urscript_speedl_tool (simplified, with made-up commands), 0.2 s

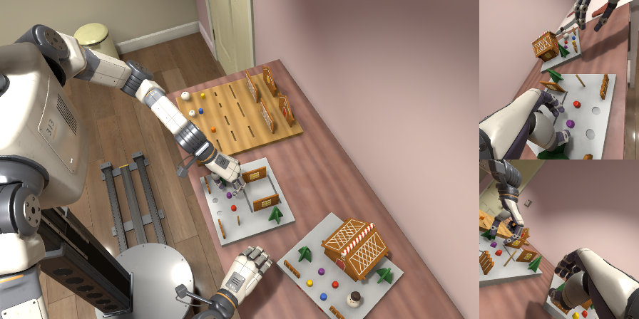R -33 959 360, 38 74 56, 43 -67 60, 30, tips 15 24 124, 21 69 126, 4 69 125, -12 70 122, -27 72 109. L -108 1005 617, 0 100 -1, -93 0 37, 34, tips 15 -22 125, 24 -71 126, 6 -71 125, -10 -42 61, -22 -40 55. Base. Camera 1070, -6 81 59, 100 7 0

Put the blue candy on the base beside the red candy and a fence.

right: speedl(in_tool([0.000, 0.000, 0.000, 0.00, 0.00, 0.00]), a=5)
right: rq_move(175)
right: set_thumb([0.000, 0.000, 0.000])
right: set_index([0.000, 0.000, 0.000])
right: set_middle([0.000, 0.000, 0.000])
right: set_ring([0.000, 0.000, 0.000])
right: set_little([0.000, 0.000, 0.000])
left: speedl(in_tool([-0.086, 0.070, -0.149, 0.00, 0.00, 0.04]), a=5)
left: rq_move(170)
left: set_thumb([0.000, 0.000, 0.000])
left: set_index([-0.003, 0.006, 0.000])
left: set_middle([0.000, 0.000, 0.000])
left: set_ring([0.000, 0.000, 0.000])
left: set_little([0.003, 0.003, 0.008])
set_base([0.000, 0.000, 0.00])
